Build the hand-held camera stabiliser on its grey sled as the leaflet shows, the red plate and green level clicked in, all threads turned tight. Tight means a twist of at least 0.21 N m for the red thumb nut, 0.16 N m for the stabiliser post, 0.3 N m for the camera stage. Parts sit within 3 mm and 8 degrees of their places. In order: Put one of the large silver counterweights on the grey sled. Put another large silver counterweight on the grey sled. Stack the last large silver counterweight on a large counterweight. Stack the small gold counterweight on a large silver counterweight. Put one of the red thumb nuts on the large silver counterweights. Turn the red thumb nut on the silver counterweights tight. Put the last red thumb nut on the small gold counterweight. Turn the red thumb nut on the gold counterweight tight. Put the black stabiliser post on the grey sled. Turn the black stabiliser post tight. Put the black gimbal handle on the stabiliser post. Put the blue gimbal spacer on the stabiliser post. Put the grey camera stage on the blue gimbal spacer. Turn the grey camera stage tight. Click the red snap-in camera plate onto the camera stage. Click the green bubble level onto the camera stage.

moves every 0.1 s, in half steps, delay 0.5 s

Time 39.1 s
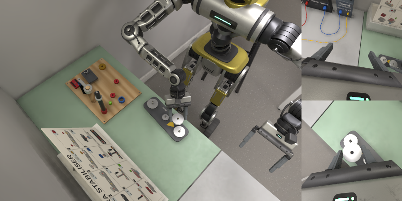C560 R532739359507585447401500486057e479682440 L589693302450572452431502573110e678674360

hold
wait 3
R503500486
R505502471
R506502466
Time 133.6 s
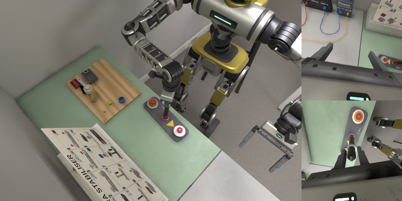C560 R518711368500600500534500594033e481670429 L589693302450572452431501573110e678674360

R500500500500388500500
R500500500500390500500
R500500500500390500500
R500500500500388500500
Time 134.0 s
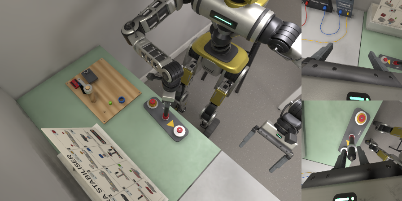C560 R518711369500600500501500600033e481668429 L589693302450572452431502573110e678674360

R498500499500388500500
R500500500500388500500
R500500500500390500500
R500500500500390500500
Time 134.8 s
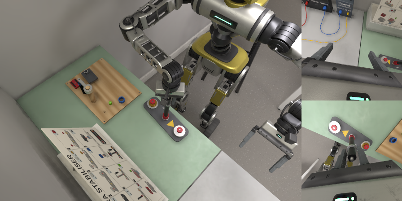C560 R518711368500600500400500491033e479662429 L589693302450572452431502573110e678674360

R500500500500390500500
R500500500500388500500
R500500500500388500500
R500500500500388500500
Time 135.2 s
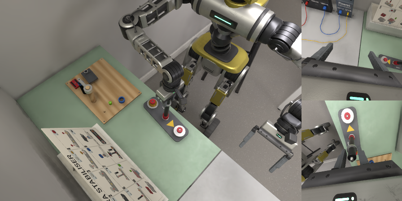C560 R518711368500600500439500420033e479660429 L589693302450572452431502573110e678674360

R500500500500388500500
R500500500500390500500
R500500500500410500500
R499500502502446501500
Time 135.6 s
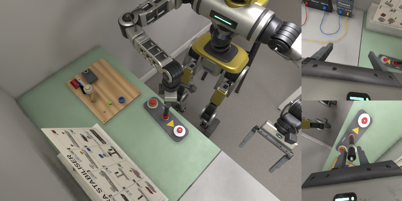C560 R518711368500600500518500402033e478658429 L589693302450572452431502573110e678674360

R499500502502476501491
hold
R500500500500500500491
hold
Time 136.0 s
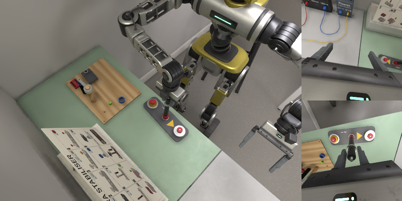C560 R518711369500600499584500446033e478657429 L589693302450572452431502573110e678674360

R500500500500500500491
hold
R500500500500524500500
R500500500500564500500
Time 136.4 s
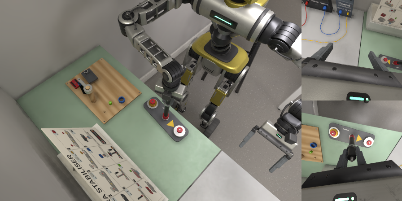C560 R518711369500600500592500461021e478656429 L589693302450572452431502573110e678674360

R500500500500592500500
R500500500500602500500
R500500500500602500500
R500500500500602500500
R500500500500602500500
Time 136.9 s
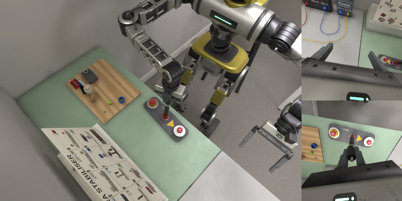C560 R518711369500600500586500449021e478657429 L589693302450572452431502573110e678674360

R499500502500604500500
R499500502500604500500
R499500502500602500500
R499500502500602500500
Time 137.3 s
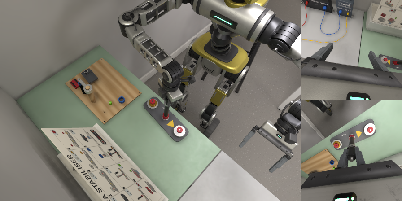C560 R518711369500600500528500404021e479658429 L589693302450572452431502573110e678674360

R499500502500602500500
R499500502500602500500
R499500502500604500500
R499500502500604500500
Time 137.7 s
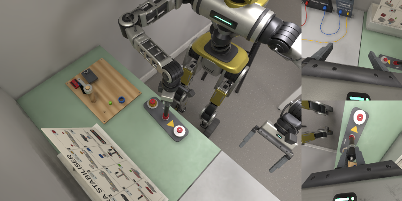C560 R518711369500600500453500412021e479660429 L589693302450572452431501573110e678674360

R499498502500602500500
R501498503500602500500
R501498503500602500500e505518499
R501498503500602500500
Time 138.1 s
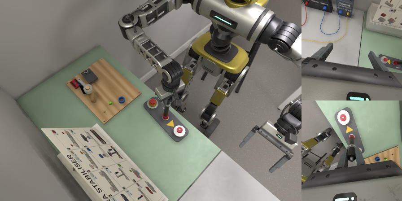C560 R518711369500600500405500469021e479661430 L589693302450572452431501573110e678674360

R501498503500602500500
R499498502500604500500
R500498500500604500500
R502498501500602500500
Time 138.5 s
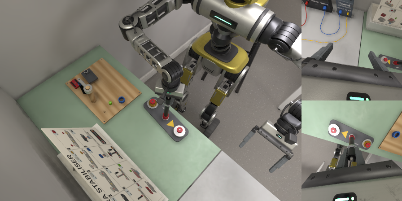C560 R518711369500600500410500544021e479664430 L589693302450572452431501573110e678674360

R502498501500602500500
R502498501500584500500
R500498500501550498500
R502498501501522498500
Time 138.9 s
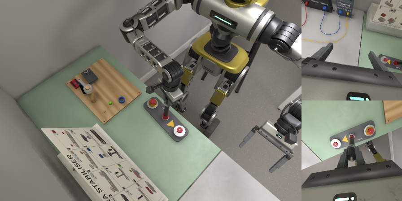C560 R517711369500600499466501594021e480667430 L589693302450572452431502573110e678674360

R502498501500508500500
hold
hold
R502498501500500500512
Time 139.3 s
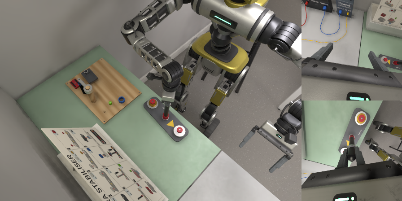C560 R517711369500600500531501595021e481669430 L589693302450572452431502573110e678674360

hold
R500498500500492500500
R498500499500456500500
R498502499500420500500
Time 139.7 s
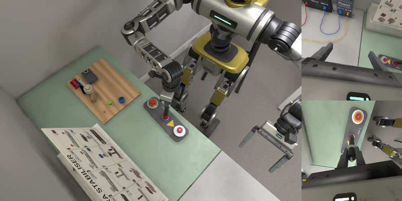C560 R517711369500600500536500593021e481669430 L589693302450572452431502573110e678674360

R499500502500402500500
R499500502502398501500
R500500500500398500500
R500500500500398500500
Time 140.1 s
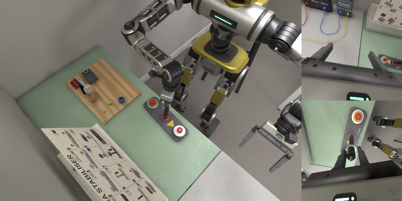C560 R518711369500600500530500595033e481669430 L589693302450572452431502573110e678674360

R500500500500396500500
R500500500500396500500
R500500500500398500500
R500500500500398500500
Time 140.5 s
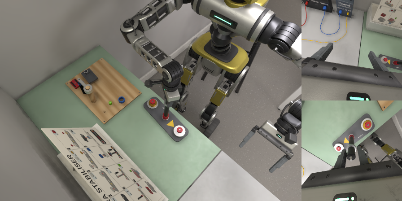C560 R518711369500600500459500591033e480666430 L589693302450572452431502573110e678674360

R500500500500398500500
R500500500500398500500
R500500500500398500500
R500500500500396500500
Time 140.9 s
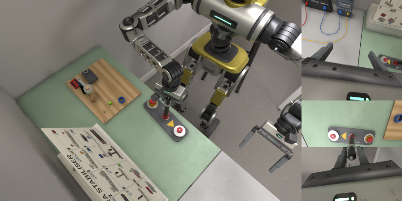C560 R518711369500600500407500537033e479663430 L589693302450572452431501573110e678674360

R500500500500396500500
R500500500500398500500
R500500500500398500500
R500500500500398500500
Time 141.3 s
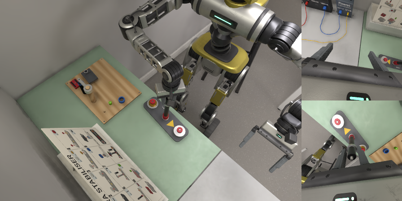C560 R518711369500600500407500463033e479661429 L589693302450572452431502573110e678674360

R500500500500398500500
R500500500500398500500
R500500500500396500500
R500500500500396500500
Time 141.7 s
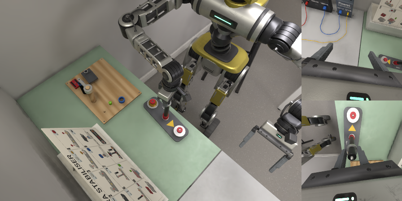C560 R518711369500600500460500409033e478659429 L589693302450572452431502573110e678674360

R500500500500398500500
R500500500500404500500
R500500500500432500500
R500500500502464501491
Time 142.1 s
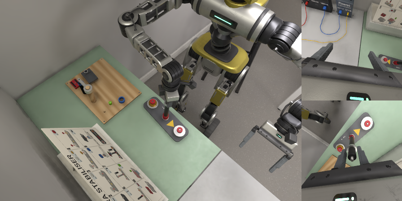C560 R518711369500600500534500406033e478658429 L589693302450572452431502573110e678674360

hold
R500502500500498500491
hold
R500502500500506500500
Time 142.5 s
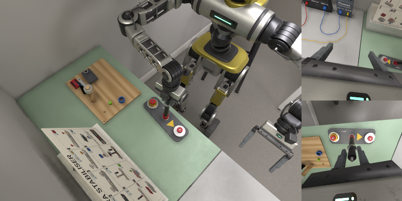C560 R518711369500600500588500452033e478656430 L589693302450572452431502573110e678674360

R500502500500542500500
R500502500500582500491
R500502500500600500500
R500502500500602500500
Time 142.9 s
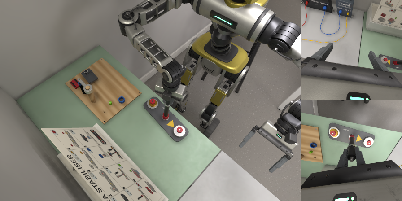C560 R518711369500600500592500461022e478656429 L589693302450572452431502573110e678674360

R500500500500602500500
R500500500500604500500
R499500502500604500500
R499500502500602500500
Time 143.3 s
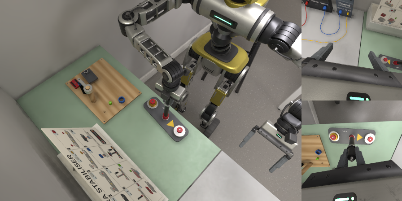C560 R518711369500600500570500428021e478657429 L589693302450572452431502573110e678674360

R499500502500602500500
R499500502500602500500
R499500502500604500500
R499500502500604500500
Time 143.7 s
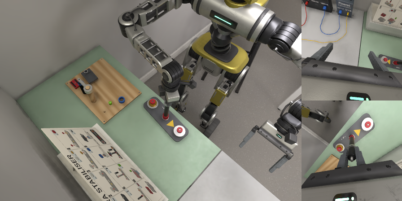C560 R518711369500600500500500400021e478658429 L589693302450572452431501573110e678674360

R499500502500602500500
R499500502500602500500
R499500502500602500500e501514503
R501500503500602500500
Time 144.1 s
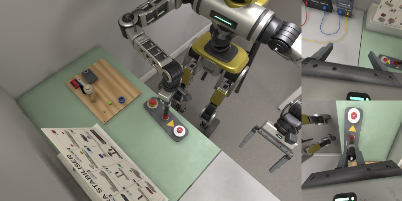C560 R518711369500600500431500428021e479660429 L589693302450572452431501573110e678674360

R501500503500604500500
R501500503500604500500
R501500503500602500500
R501500503500602500500
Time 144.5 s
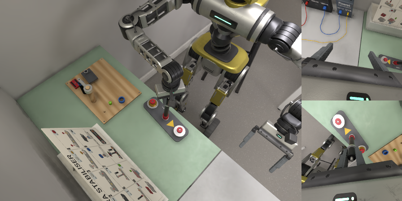C560 R518712368500600500400500496021e479662430 L589693302450572452431501573110e678674360

R501500503500602500500
R502500501501602498500
R502500501501602498500
R502500501500596500500
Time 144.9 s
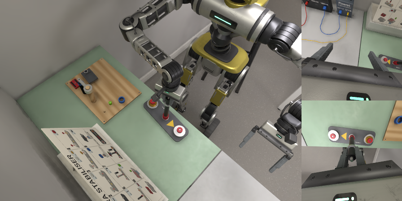C560 R517712369500600499426500567021e479665430 L589693302450572452431501573110e678674360

R502500501500568500500
R502500501500536500500
R502500501500514500500
hold
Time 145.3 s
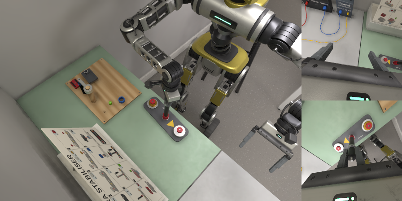C560 R517712369500600500493500600021e480667430 L589693302450572452431502573110e678674360

hold
R502500501501500498512
hold
R500498500500498500500
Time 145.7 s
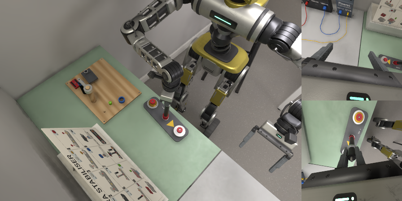C560 R517712369500600500535500594021e481668430 L589693302450572452431502573110e678674360

hold
R498500499500492500500
R500500500500458500500
R500500500500420500500
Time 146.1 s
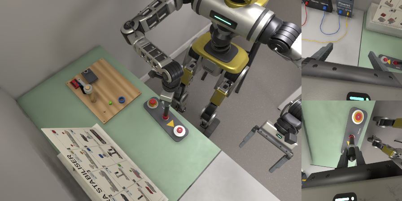C560 R518712369500600500536500593033e481669430 L589693302450572452431502573110e678674360

R500500500500400500500
R500500500500398500500
R500500500500398500500
R500500500500398500500
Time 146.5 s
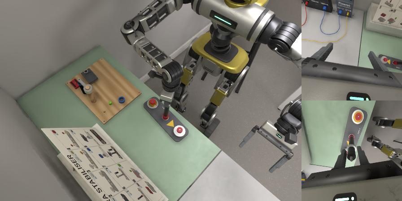C560 R518711369500600500530500595033e480668430 L589693302450572452431502573110e678674360

R500500500500398500500
R500500500500396500500
R500500500500396500500
R500500500500398500500
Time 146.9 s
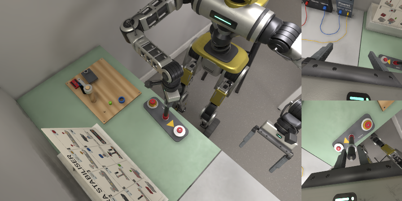C560 R518712369500600500459500591033e480665429 L589693302450572452431502573110e678674360

R500500500498398499500
R500500500500398500500
R500500500500398500500
R501500498500396500500
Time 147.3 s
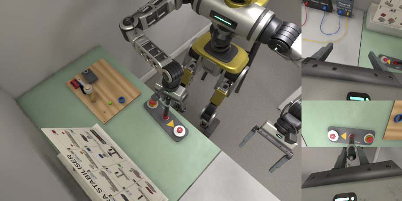C560 R518712369500600500407500537033e479663429 L589693302450572452431502573110e678674360

R500500500500396500500
R500500500500398500500
R500500500500398500500
R500500500500398500500
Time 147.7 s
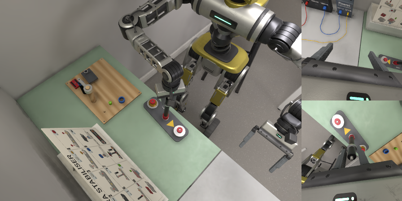C560 R518712369500600500407500462033e479661429 L589693302450572452431502573110e678674360

R500498500500398500500
R500500500500398500500
R500500500502396501500
R500500500502396501500
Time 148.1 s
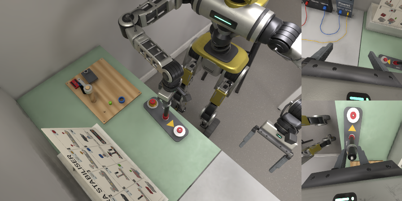C560 R518712369500600500460500408033e478659429 L589693302450572452431502573110e678674360

R500500500500398500500
R500500500500404500500
R500500500500432500500
R500502500500464500491
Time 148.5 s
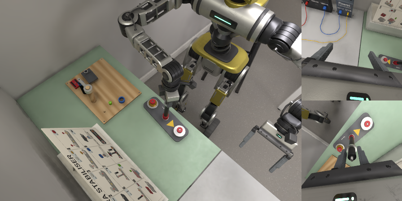C560 R518712369500600500535500406033e478657429 L589693302450572452431502573110e678674360

hold
hold
R500500500500500500491
hold
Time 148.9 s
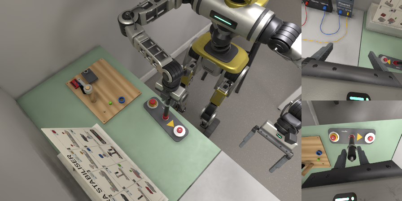C560 R518711369500600500588500453033e478656429 L589693302450572452431502573110e678674360

hold
R500500500500508500500
R500500500500544500491
R500500500501582498500
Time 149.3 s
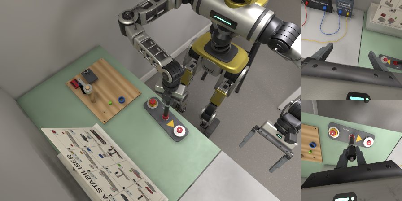C560 R518712369500600500592500462021e478656429 L589693302450572452431502573110e678674360

R500500500501600498500
R500500500500604500500
R500500500500606500500
R500500500500606500500
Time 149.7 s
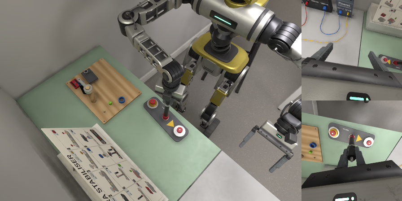C560 R518712369500600500590500456021e478656429 L589693302450572452431502573110e678674360

R499500502500606500500
R499500502500606500500
R499500502500606500500
R499500502500604500500
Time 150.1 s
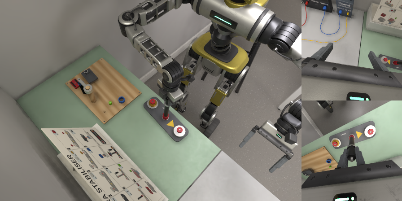C560 R518712369500600500537500407021e478658429 L589693302450572452431501573110e678674360

R499500502500604500500e501514503
R499500502500606500500
R499500502500606500500
R499500502500606500500
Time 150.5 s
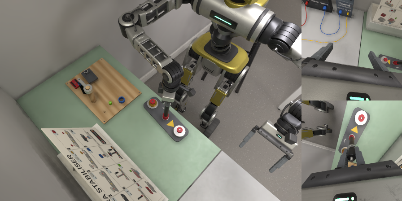C560 R518712369500600500459500409021e479659429 L589693302450572452431501573110e678674360

R501498503500604500500
R501498503500604500500
R501498503500606500500
R501498503500606500500
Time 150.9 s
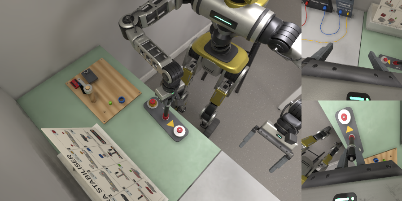C560 R518712368500600500407500464021e479662429 L589693302450572452431501573110e678674360

R501498503500604500500
R502498501500604500500
R502498501500606500500
R502498501500602500500
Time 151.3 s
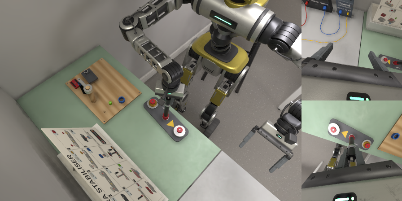C560 R517712369500600500409500541021e479664430 L589693302450572452431501573110e678674360

R502498501500586500500
R500498500500568500500
R500498500500548500500
R500498500500534500500
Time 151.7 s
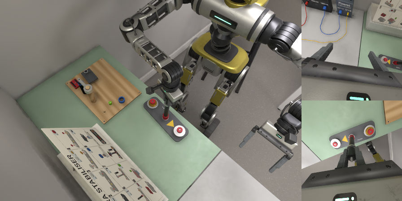C560 R517712369500600500464500593021e480666430 L589693302450572452431501573110e678674360

R500498500500524500500
R500498500500516500500
hold
hold
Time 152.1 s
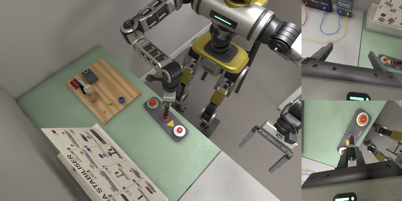C560 R518712369500600500521500598022e480668430 L589693302450572452431502573110e678674360

hold
hold
hold
R499496502
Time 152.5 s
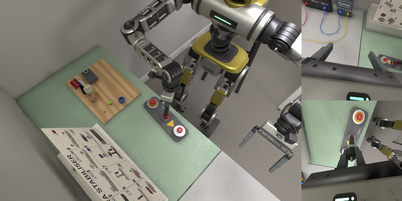C560 R518712369500600500534500594022e481669430 L589693302450572452431502573110e678674360

hold
hold
R499496502500504500512
hold
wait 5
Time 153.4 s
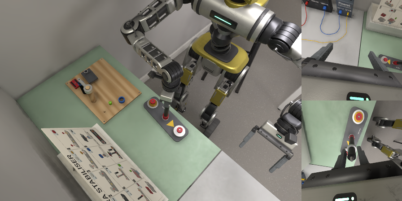C560 R518711369500600500535500594033e480668430 L589693302450572452431502573110e678674360

hold
R501502498
hold
R500502500
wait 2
R500476500
R500452500
